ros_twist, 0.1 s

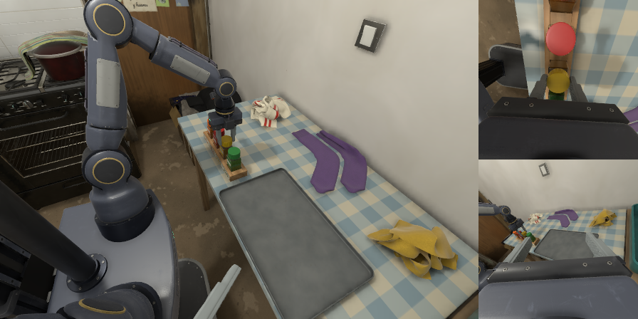R 319 -265 1166, 71 64 -28, 60 -77 -24, 110. L 427 324 927, 0 0 -100, 100 10 0, 43. Base. Camera 264 -300 1453, 23 67 -70, 95 -32 1

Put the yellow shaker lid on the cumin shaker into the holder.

right_twist: {linear: {x: 0.000, y: 0.000, z: 0.000}, angular: {x: 0.00, y: 0.00, z: 0.00}}
right_gripper: {position: 0.110}
left_twist: {linear: {x: 0.000, y: 0.000, z: 0.000}, angular: {x: 0.00, y: 0.00, z: 0.00}}
left_gripper: {position: 0.057}
cmd_vel: {linear: {x: 0.000, y: 0.000}, angular: {z: 0.00}}
